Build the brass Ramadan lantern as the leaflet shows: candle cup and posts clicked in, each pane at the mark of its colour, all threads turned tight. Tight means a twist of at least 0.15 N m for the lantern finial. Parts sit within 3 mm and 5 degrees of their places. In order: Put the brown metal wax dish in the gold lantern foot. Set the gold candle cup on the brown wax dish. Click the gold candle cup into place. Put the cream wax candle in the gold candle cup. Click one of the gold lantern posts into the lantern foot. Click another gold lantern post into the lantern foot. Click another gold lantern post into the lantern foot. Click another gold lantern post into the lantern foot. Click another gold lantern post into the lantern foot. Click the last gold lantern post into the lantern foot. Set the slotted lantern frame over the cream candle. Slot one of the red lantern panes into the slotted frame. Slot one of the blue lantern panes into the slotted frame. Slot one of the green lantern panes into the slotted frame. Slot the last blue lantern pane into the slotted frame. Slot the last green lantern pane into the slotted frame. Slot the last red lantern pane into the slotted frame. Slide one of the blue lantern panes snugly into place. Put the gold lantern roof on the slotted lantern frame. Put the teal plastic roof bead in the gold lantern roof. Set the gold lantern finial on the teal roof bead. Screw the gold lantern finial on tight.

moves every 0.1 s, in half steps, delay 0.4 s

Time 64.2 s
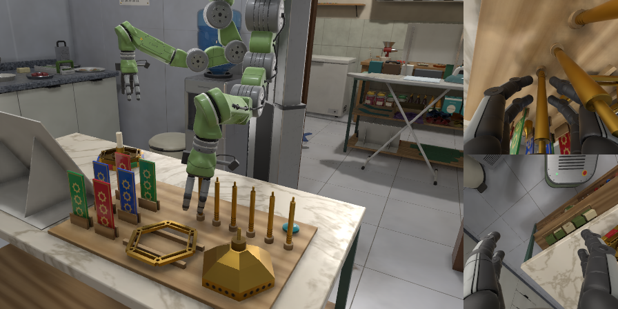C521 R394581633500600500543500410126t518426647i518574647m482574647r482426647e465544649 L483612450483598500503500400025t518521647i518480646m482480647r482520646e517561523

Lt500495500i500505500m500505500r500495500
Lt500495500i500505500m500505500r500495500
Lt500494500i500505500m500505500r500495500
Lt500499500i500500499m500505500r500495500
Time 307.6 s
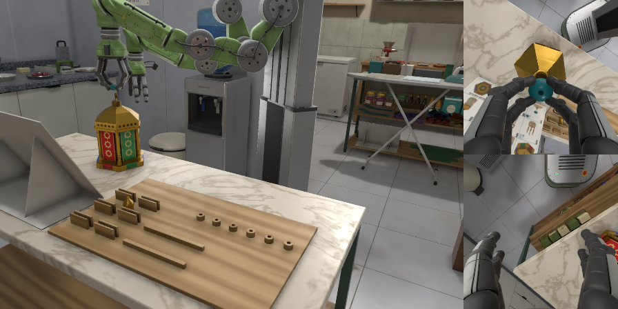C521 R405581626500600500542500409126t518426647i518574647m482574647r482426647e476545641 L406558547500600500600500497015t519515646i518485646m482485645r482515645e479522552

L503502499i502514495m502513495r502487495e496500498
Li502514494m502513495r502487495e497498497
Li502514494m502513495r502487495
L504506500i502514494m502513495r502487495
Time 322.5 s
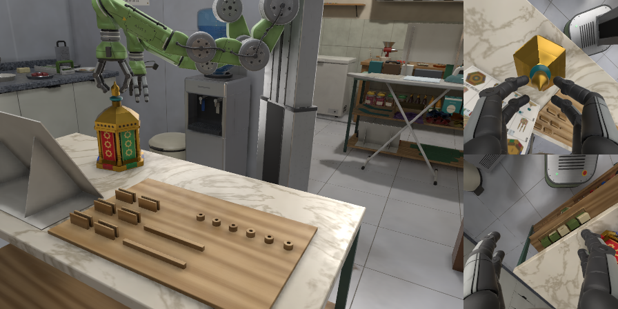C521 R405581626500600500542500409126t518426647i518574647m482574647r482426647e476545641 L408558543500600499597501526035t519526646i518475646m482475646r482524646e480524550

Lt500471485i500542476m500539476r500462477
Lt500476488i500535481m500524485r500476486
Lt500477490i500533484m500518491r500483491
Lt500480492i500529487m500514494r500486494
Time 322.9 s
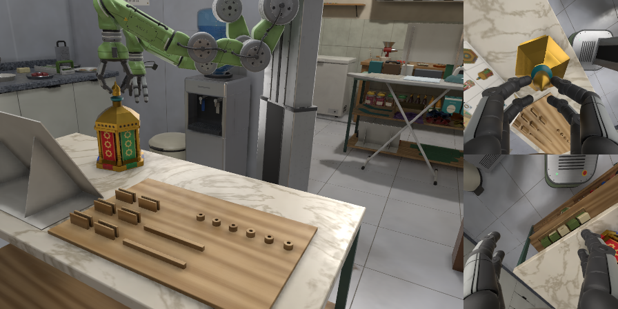C521 R405581626500600500542500409126t518426647i518574647m482574647r482426647e476545641 L409559543500600499591500541025t519521646i518480646m482485645r482514644e480524550

L503498499t500482494i500527489m500512496r500489496
L503498499502504501500t500484494i500524490m500510496r500491496
L499500497502520501500t500485495i500522492m500507497r500493497
L496500498500542500500t500488496i500518494m500504498r500496498
L490500498498576499500t499490497i500515495m500501499r500499500
L487500501500606500500t499491497i500512496m500499500r500501500
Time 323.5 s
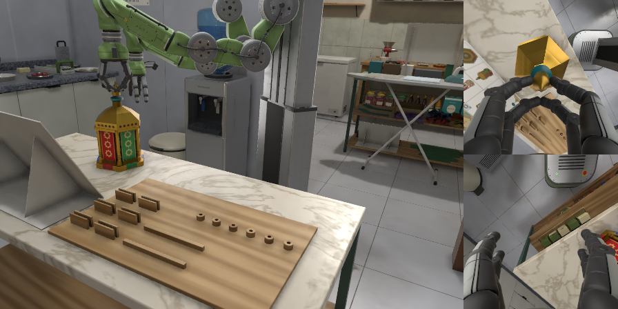C521 R405581626500600500542500409126t518426647i518574647m482574647r482426647e476545641 L408559543500600499591500541023t519520646i518481646m482494642r482505642e480524550

L484500502500620500500t500492498i500510497m500498501r500502501
L485500505500622500500t500493498i500509497m500498501r500503501
L487500510500624500500m500498501
L488500513500624500500i500508498r500502501
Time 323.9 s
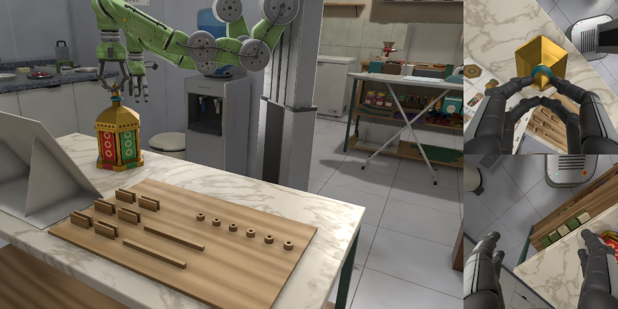C521 R405581626500600500542500409126t518426647i518574647m482574647r482426647e476545641 L407559543500600500600500502024t518521646i518481646m482493642r482506642e479521550

L494500515499622502500t500493498m500498501
L497500518499622502500m500499500
L501500520500624500500e501494509
L505500519500624500500e499502508
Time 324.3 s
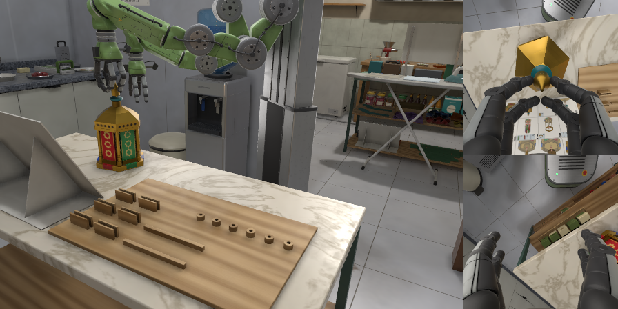C521 R405581626500600500542500409126t518426647i518574647m482574647r482426647e476545641 L403559545501600500565499424025t519522646i518481646m482491643r482509643e477516551

L508500516500622500500e504508506
L513500516500622500500e509504506
Re498502499 L516500513500624500500e511502505
L519500512500624500500e512506503
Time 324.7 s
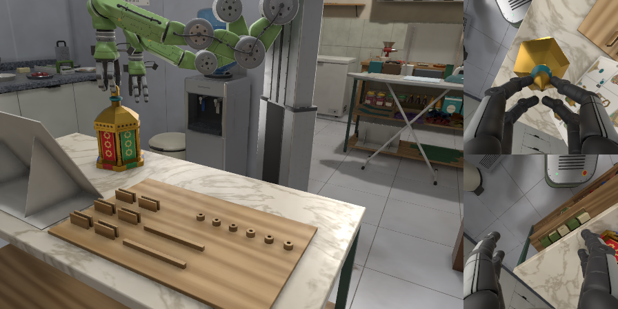C521 R405581626500600500542500409126t518426647i518574647m482574647r482426647e476545641 L402559548500600499481500402025t519522646i518481646m482490643r482510644e478514553

Re496504498 L521500506500624500500e513506501
L523500503501622498500e513508499
Re496504498 L522500498501624498500e514502497
L519500495500624500500e514500497
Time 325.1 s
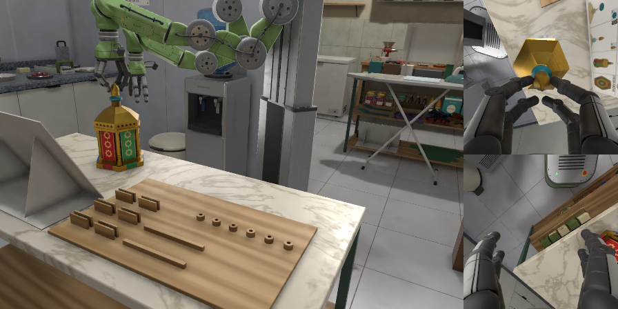C521 R405581626500600500542500409126t518426647i518574647m482574647r482426647e476545641 L404559551500600499412500452025t519522646i518481646m482490643r482510644e480515554

L519500490500624500500e513500495
L518500488500624500500e509504493
L515500484501624498500e505504493
L510500485501614498500
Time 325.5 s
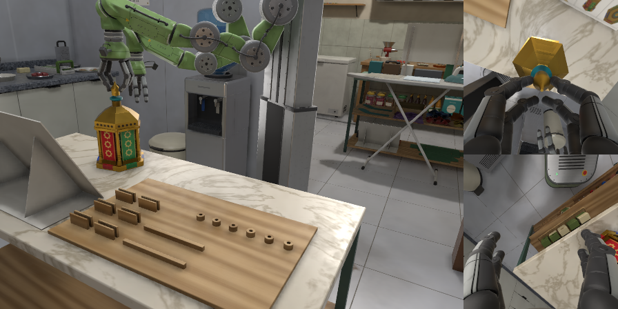C521 R405581626500600500542500409126t518426647i518574647m482574647r482426647e475546641 L408559552500600500408500538025t519522646i518481646m482490643r482510644e484515554

L506500490500574500500
L504500495500530500500
hold
L504500500
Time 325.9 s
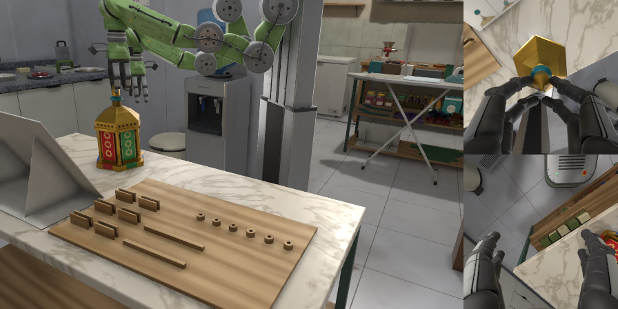C521 R405581626500600500542500409126t518426647i518574647m482574647r482426647e475546641 L411559549500600500471500596025t519521646i518480646m482490643r482510644e486515553

Lt500496499i500507498m500499500r500501500
Lt500499499i500502499
Lt500501500i500499500
Lt500501500i500499500m500499500r500501500
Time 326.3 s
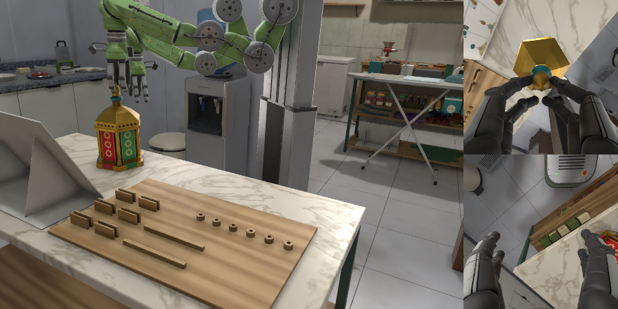C521 R405581626500600500542500409126t518426647i518574647m482574647r482426647e476546641 L411559548500600500493500600026t519522646i518480646m482490643r482510644e486515553

Lt500502500i500498500m500498500r500502500
Lt500503500i500498500m500497500r500503500
Lt500505500i500495500m500492501r500508501
Lt500503500i500496500m500489502r500511502
Lt500501500m500490502r500511502
Lm500493502r500508502
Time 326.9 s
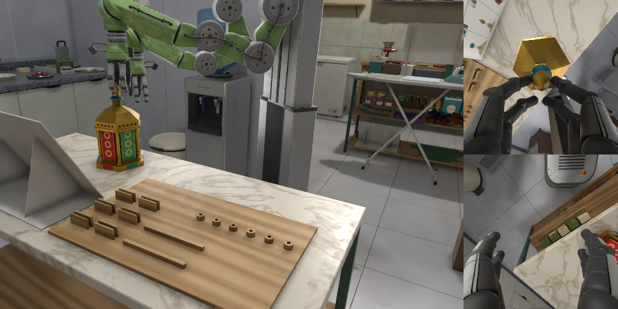C521 R405581626500600500542500409126t518426647i518574647m482574647r482426647e475546641 L411559548500600500493500600031t519524646i518478646m482488643r482512644e486515553

Lm500496501
Lm500497501
Lr500501500
L503496499r500501500
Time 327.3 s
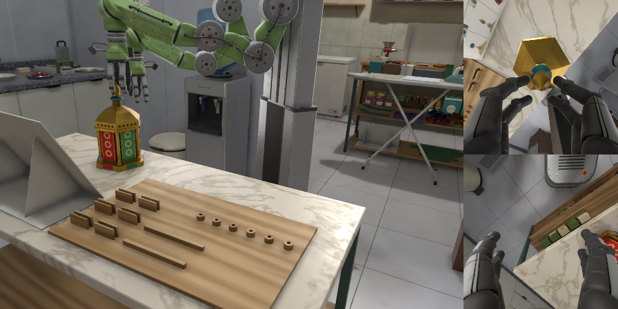C521 R405581626500600500542500409126t518426647i518574647m482574647r482426647e475546641 L411559548500600500493500600037t519527646i518474646m482477646r482524646e486515553

L502496501500492500500
L501498507500454500500
L501500513500410500500
L498502514500388500500
Re500492500 L492500514499382502500
L488498513500382500500
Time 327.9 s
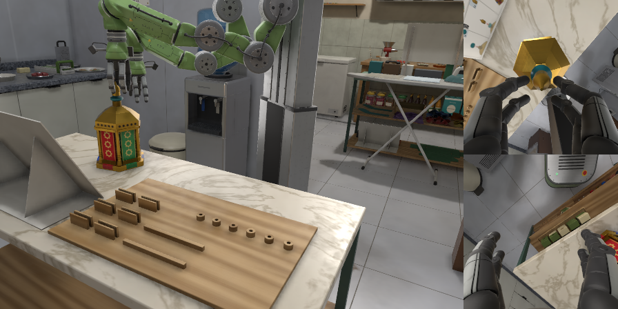C521 R405581626500600500542500409126t518426647i518574647m482574647r482426647e475546641 L411559548500600500487500599037t519527646i518474646m482474647r482526646e486515553

L487498510500382500500
L488498504500384500500
L487498499499384502500
L486498497499382502500
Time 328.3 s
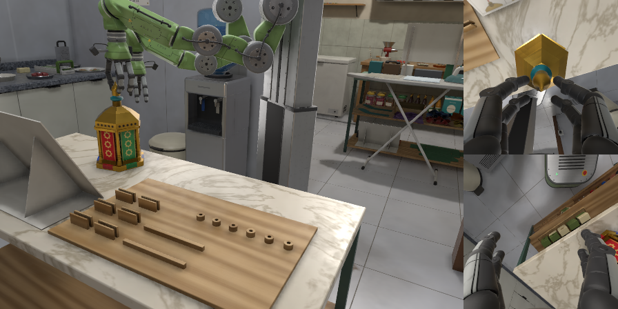C521 R405581626500600500542500409126t518426647i518574647m482574647r482426647e476545641 L409559551500600500420500560037t519527646i518474646m482474647r482526646e482520554

L487498495500382500500
L489498489500382500500
L491498485499382502500
L493498484499382502500
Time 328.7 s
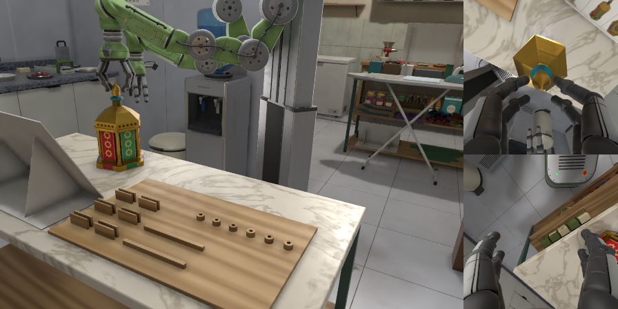C521 R405581626500600500542500409126t518426647i518574647m482574647r482426647e476545641 L406559552500600499402500480037t519527646i518474646m482474647r482526646e478523554

L496498483501382503500
L501498481502382501500
L506500481500384500500
L509498482500382500500
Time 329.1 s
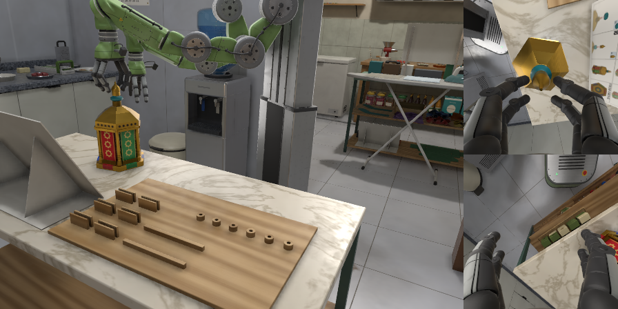C521 R405581626500600500542500409126t518426647i518574647m482574647r482426647e476545641 L403559550500600499450500413037t519527646i518474646m482474647r482526646e475524553

L513498484500382500500
L514498486500382500500
L518498488500384500500
L521498491500382500500
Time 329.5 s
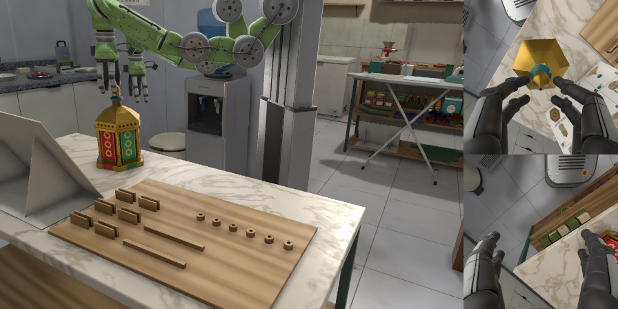C521 R405581626500600500542500409126t518426647i518574647m482574647r482426647e476545641 L403559546500600500532500405037t519527646i518474646m482474647r482526646e475524551

L521498496499382502500t500498500i500502500m500502500r500498500
L520498499500382500500t500497499i500505499m500505499r500495499
L519500501500390500500t500490498i500515496m500515496r500485496
L513500501500430500500t500496500i500503500m500504500r500497500
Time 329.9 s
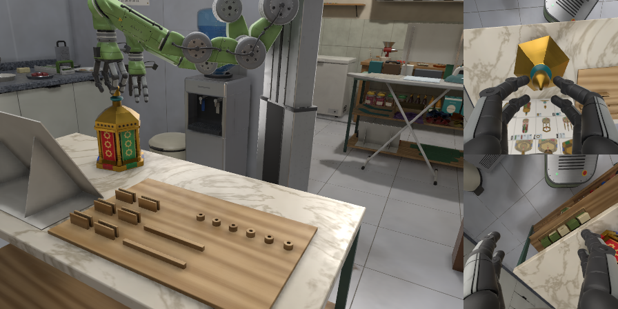C521 R405581626500600500542500409126t518426647i518574647m482574647r482426647e476545641 L405559544500600500592500462037t519527646i518474646m482474647r482526646e478524550

L508500501500472500500t500498501i500497501m500501501r500499501
Lt500491498i500514496m500511497r500489497
Lt500479491i500532485m500529486r500471486
Lt500475488i500538480m500533481r500467481
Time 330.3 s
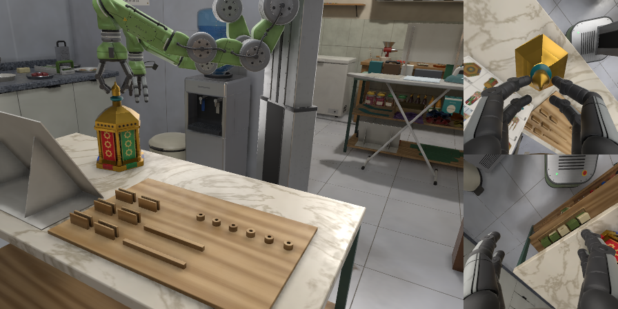C521 R405581626500600500542500409126t518426647i518574647m482574647r482426647e476545641 L409559543500600500592500539026t519522645i518480645m482483645r482517644e481524550

Lt500480491i500531485m500516491r500484491
Lt500481493i500528489m500512495r500488495
Lt500484494i500523491m500508497r500492497
Lt500487495i500520493m500506498r500494498
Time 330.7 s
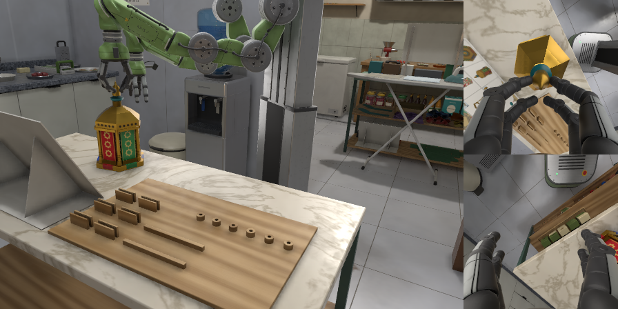C521 R405581626500600500542500409126t518426647i518574647m482574647r482426647e476545641 L409559544500600500590500544024t519520646i518480645m482495641r482506641e481524550

L503500499500504500500t500489496i500517494m500503499r500497499
L499502497500520500500t500491497i500515495m500501500r500499500
L495502496500542500500t499492498i500513497m500499501r500501501
L491500496500576500500t499493498i500511497m500498501r500502501
L486500498500606500500i500510498m500498501r500502501
L484502502500620500500t500494498i500508498m500497501r500503501
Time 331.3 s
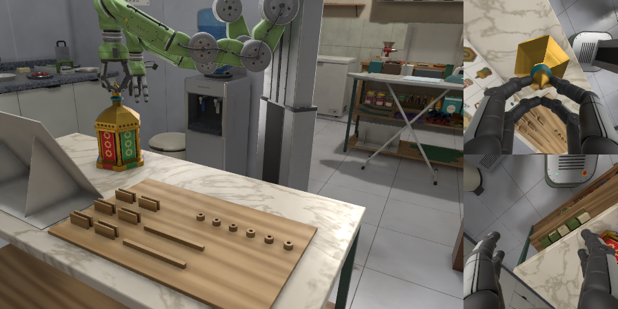C521 R405581626500600500542500409126t518426647i518574647m482574647r482426647e476545641 L409559543500600500592500539024t519521646i518480646m482494642r482507642e480524550

L485502505500624500500t500495499i500507499m500496502r500504502
L486500507500624500500m500496501
L489500511499624502500i500507498
L492502514499624502500t500496499i500507498r500502500
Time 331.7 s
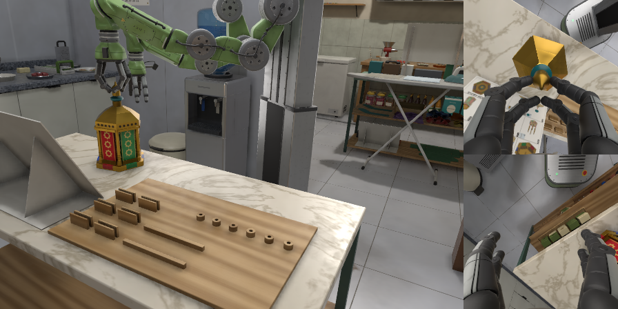C521 R405581626500600500542500409126t518426647i518574647m482574647r482426647e476545641 L405559543500600500596500473025t518521646i518480646m482491643r482509643e479520550

L496500516499624502500i500506498m500498500r500502500
L501500518500624500500t500497499i500505499m500498501r500502501e499492508
L504500517500624500500t500496499i500507498m500500501r500501500e501502509
L508500516500624500500t500494498i500510497m500503499r500497499e503506508
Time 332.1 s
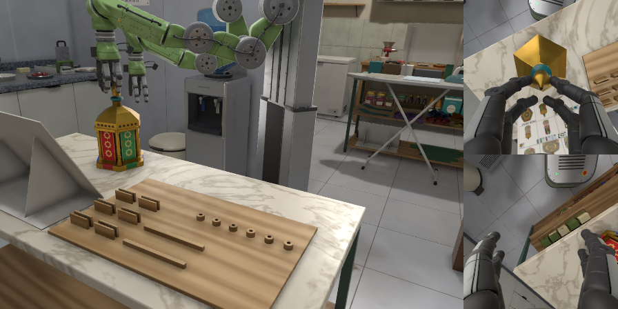C521 R405581626500600500542500409126t518426647i518574647m482574647r482426647e476545641 L403559546500600500539500408026t518521647i518479647m482488645r482512645e477515551

L512500513499624502500e508506507
Re498502499 L516500513499622502500m500502499r500498499e512502507
L520498510500624500500t500495499i499509498e513504505
Re496504498 L521498506500624500500i499508498m500499501e512504503
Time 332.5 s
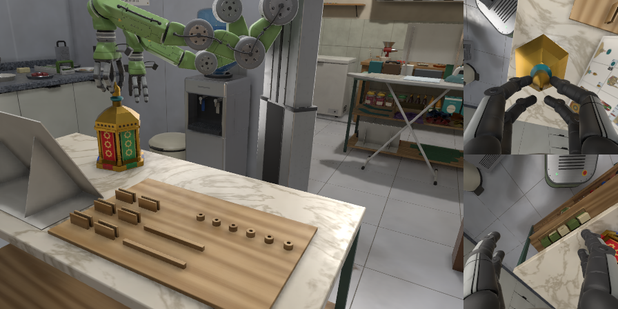C521 R405581626500600500542500409126t518426647i518574647m482574647r482426647e476545641 L403559550501600500453500412026t519521646i518479647m482487645r482513645e478514553

L521500502500624500500r500501501e514506502
L520500498500622500500t500495499i499507498e513506499
Re498502499 L520500493500622500500t500496499i499506498m500498500r500503501e512502496
L520500489501624498500t500497499i499505499m500497501r500503501e511500494
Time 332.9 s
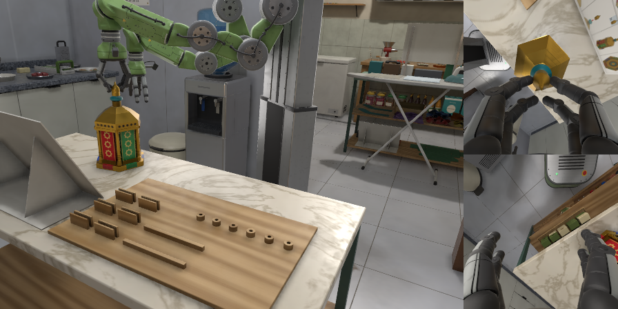C521 R405581626500600500542500409126t518426647i518574647m482574647r482426647e476545641 L406559552500600500402500481025t519521647i518480647m482489644r482511644e481515554

Re498502499 L516500487501624498500t500498499i499505499r500503501e509500495
Re498504499 L513500484500624500500i499504499m500497501r500503501e507500494
L509500482500616500500i499505499m500499500r500501500
L506498490500574500500t500496499i499507498m500501499r500499499
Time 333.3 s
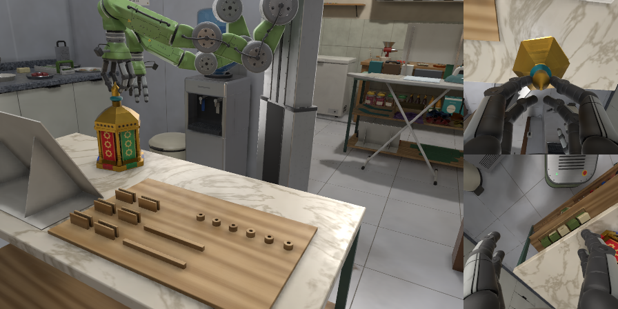C521 R405581626500600500542500409126t518426647i518574647m482574647r482426647e476546641 L410559551500600500423500564026t519521647i518479647m482487645r482513645e484516554

L504498495t500494498i499509497m500504498r500496498
L503498499500504500500t500493498i499511497m500506498r500495498
Li499511497r500495499
Lt500494498i499508497r500497499
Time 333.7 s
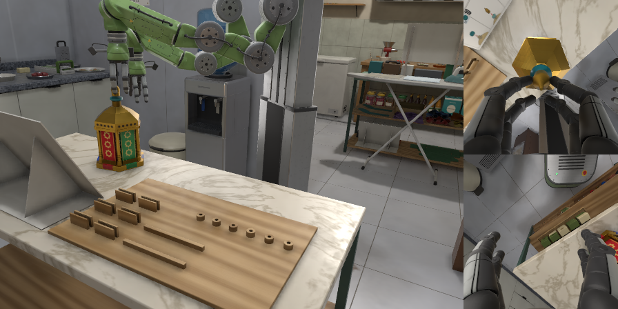C521 R405581626500600500542500409126t518426647i518574647m482574647r482426647e475546641 L411559548500600500488500599026t519521647i518479647m482485646r482515645e486515553

Lt500498499i500503499m500499500r500501500
Lt500501500i500499500m500496501r500504501
Lt500502500i500499500m500495501r500505501
Lt500502500i500498500m500495501r500504501
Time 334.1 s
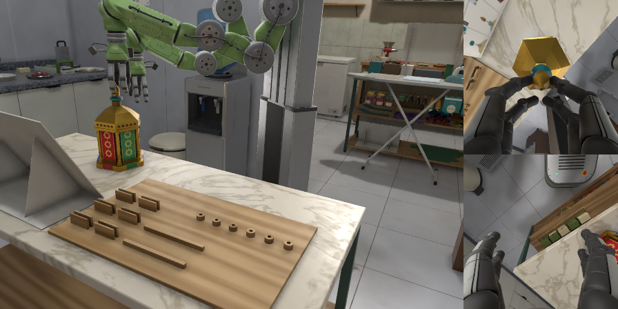C521 R405581626500600500542500409126t518426647i518574647m482574647r482426647e475546641 L411559548500600500489500599025t519521646i518480647m482490644r482510643e486514553

Lt500502500i500498500m500496500r500504500
Lt500504500i500495500m500492501r500508501
Lt500503500i500496500m500491501r500509501
Lm500492502r500508502
Lm500494501r500506501
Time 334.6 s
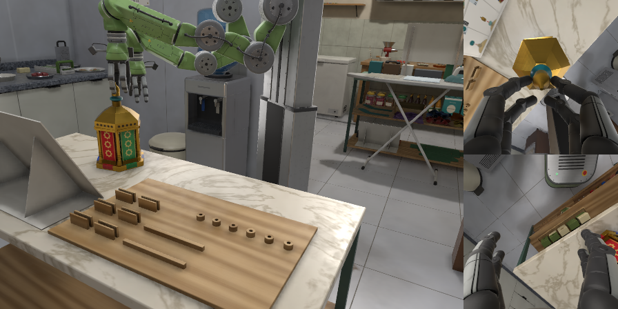C521 R405581626500600500542500409126t518426647i518574647m482574647r482426647e475546641 L411559548500600500489500599030t519523647i518478647m482485645r482514644e486514553

hold
hold
L504498502500494500500
L501498507500454500500
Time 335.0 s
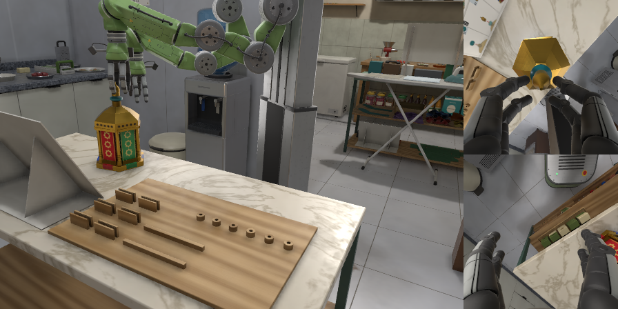C521 R405581626500600500542500409126t518426647i518574647m482574647r482426647e475546641 L411559548500600500489500599037t519527647i518474647m482476646r482524646e486514553

L497498512500410500500
L494498515500388500500
Re500492500 L492498514499384502500
L489498511499384502500e481512503
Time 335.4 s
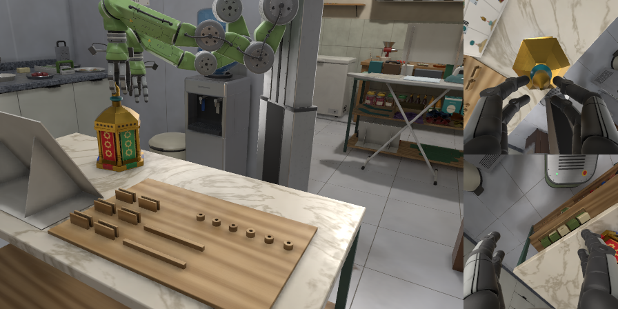C521 R405581626500600500542500409126t518426647i518574647m482574647r482426647e475546641 L411559548500600500485500599037t519527647i518474647m482474646r482526646e486515553

L488498508500384500500e480500501
L485498505500384500500e478498500
L485498500500384500500e481498499
L486498497499382502500e484494498
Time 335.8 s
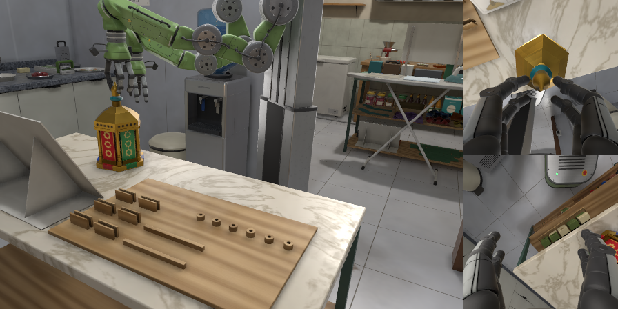C521 R405581626500600500542500409126t518426647i518574647m482574647r482426647e476545641 L409559551500600499419500558037t519527647i518474647m482474646r482526646e483519554

L488498493499382502500e484496496
L489498489499384502500e487498495
L491498485501384503500e488498493
L493498484502384501500e490498492
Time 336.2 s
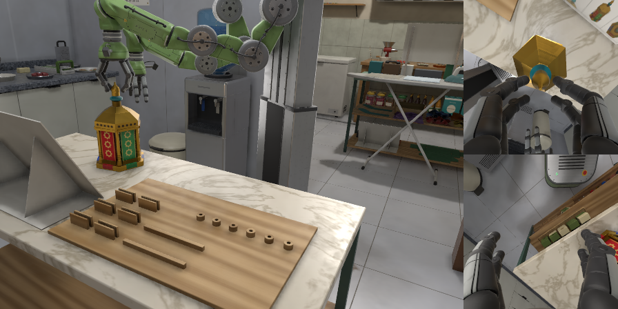C521 R405581626500600500542500409126t518426647i518574647m482574647r482426647e476545641 L405559552501600500402501479037t519527647i518474647m482474646r482526646e479518554

Re496498498 L497498481500384500500e489504491
L501498481500384500500e495502491
L505500483499382502500e501502492
L509498482499384502500e503502493
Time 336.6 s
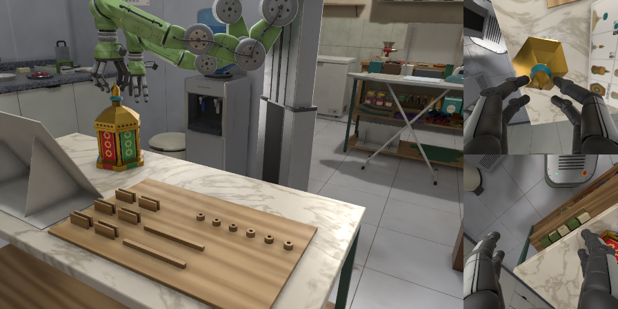C521 R405581626500600500542500409126t518426647i518574647m482574647r482426647e476545641 L403559550500600500451500413037t519527647i518474647m482474646r482526646e477517553

L511498483500384500500e505502493
L514498486500384500500e506500491
L517500490500384500500e509500495
L519500490500382500500e513502495
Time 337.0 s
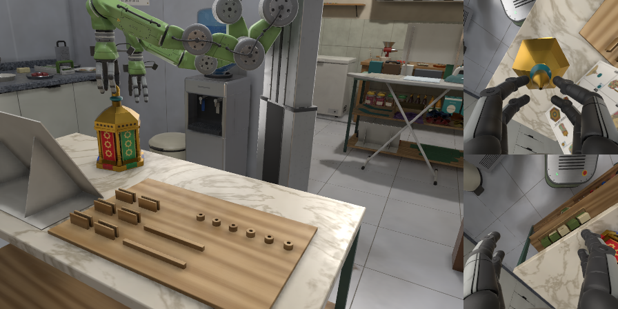C521 R405581626500600500542500409126t518426647i518574647m482574647r482426647e476545641 L402559546500600499532499405037t519527647i518474647m482474646r482526646e477518551

L520500493500384500500t500497500i500502500m500502500r500498500e512502496
L520498498499384502500t500497499i500505498m500504499r500496499e513502499
Re498502499 L520498504500392500500t500490497i500515495m500514496r500486496e514500502
L514498503502430501500t500496500i500504500m500503500r500497500e506502500
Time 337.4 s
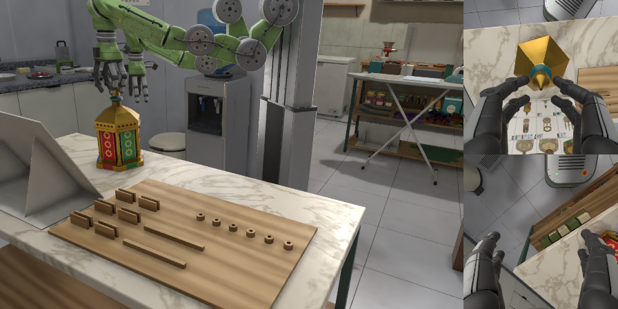C521 R405581626500600500542500409126t518426647i518574647m482574647r482426647e476545641 L405559543500600500592500461037t519527647i518474647m482474646r482526646e479518550

L506500500500472500500t500502501i500497502m500502502r500499502
Lt500494499i500509498m500506499r500494499
L502500501500500500500t500481492i500528488m500525488r500475489
Lt500471486i500540477m500537478r500463478
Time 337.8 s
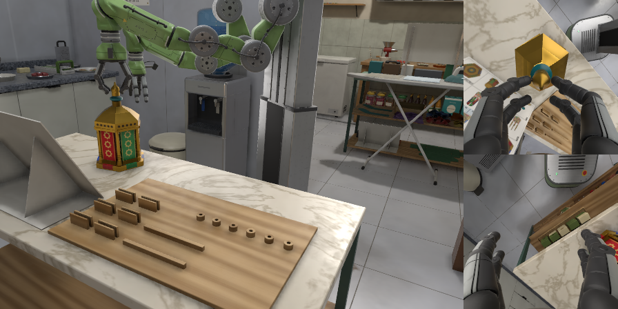C521 R405581626500600500542500409126t518426647i518574647m482574647r482426647e476545641 L408559543500600500593500537026t519521645i518479645m482482644r482518644e482519550

Lt500475488i500534481m500524486r500476486
Lt500477490i500532484m500516492r500484492
Lt499480492i500528488m500513495r500487495
Lt499481493i500526489m500510496r500489496
